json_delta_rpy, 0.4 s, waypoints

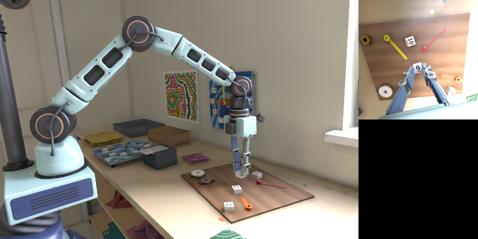R 550 -247 68, 0 0 -100, -6 -100 0, 24. Base. Camera -68 -820 404, 54 82 -18, 83 -56 -7

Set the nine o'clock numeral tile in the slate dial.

{"arm": {"position": {"x": -16.1, "y": 76.2, "z": 62.9}, "rotation": {"roll": -0.1, "pitch": -0.2, "yaw": 0.5}, "grip": 0.00}, "base": {"forward": 0.1, "left": 0.1, "turn_left": 0.0}}
